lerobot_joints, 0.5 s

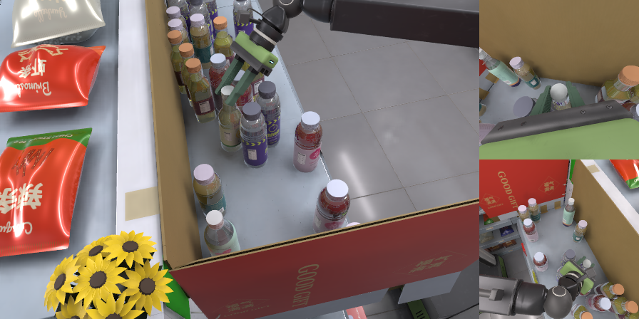R joints -60 285 43 -64 115, 371 875 206, -31 69 -65, 91 42 1, 34. Torso joints 873. Camera -248 910 809, 57 -4 -82, -19 -98 -9
{"j1.pos": -60.1, "j2.pos": 285.2, "j3.pos": 43.2, "j4.pos": -63.7, "j5.pos": 114.9, "grip.pos": 31, "t1.pos": 873.3}

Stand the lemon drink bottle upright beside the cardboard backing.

{"j1.pos": -60.0, "j2.pos": 282.2, "j3.pos": 44.8, "j4.pos": -62.9, "j5.pos": 114.6, "grip.pos": 22, "t1.pos": 874.1}
